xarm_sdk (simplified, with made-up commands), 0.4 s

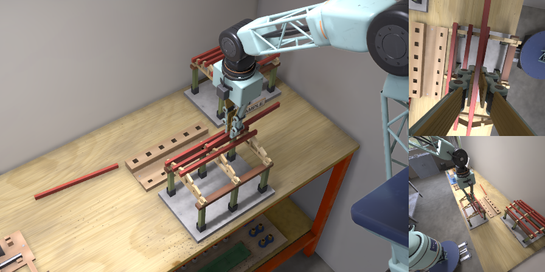R 675 40 280, 1 -2 -100, -100 -4 -1, 8. Base. Camera -61 730 1379, 52 -41 -75, -60 -80 3
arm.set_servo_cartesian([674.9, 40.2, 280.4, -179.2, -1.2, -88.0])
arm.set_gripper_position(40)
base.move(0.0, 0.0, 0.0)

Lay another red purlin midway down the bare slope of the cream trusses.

arm.set_servo_cartesian([633.3, 123.7, 262.3, -180.0, -0.1, -89.4])
arm.set_gripper_position(0)
base.move(0.1, 0.0, 0.0)
